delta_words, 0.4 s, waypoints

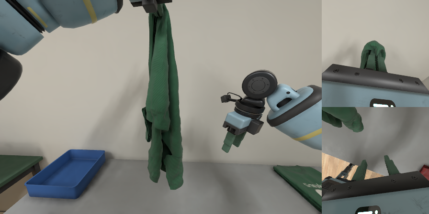R 234 225 367, -11 98 18, 85 0 52, 51. L -8 -205 474, 21 8 97, 98 0 -21, 5. Base. Head 3 14. Camera 683, 0 25 97, 100 0 0

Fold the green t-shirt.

R right 0 L left 3 down 10 near 18 tipnear 2 close 2 B500500500
